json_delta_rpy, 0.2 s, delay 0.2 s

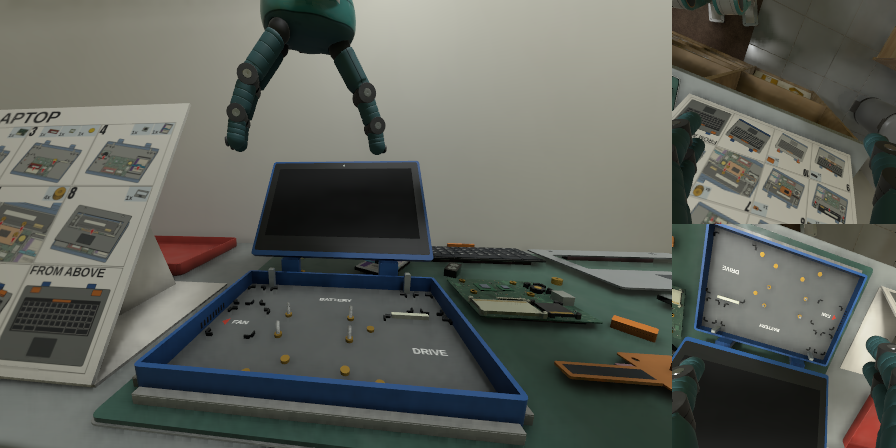R 435 -62 214, 0 0 -100, 0 100 0, 126, tips 0 -75 146, 12 74 147, -12 74 147. L 366 343 241, 0 0 -100, 1 100 0, 126, tips 0 75 145, 12 -74 147, -12 -74 147. Base. Camera 188 -23 166, 95 -25 -18, -25 -97 0

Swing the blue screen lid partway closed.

{"base": {"forward": 0.7, "left": 0.2, "turn_left": 0.0}}
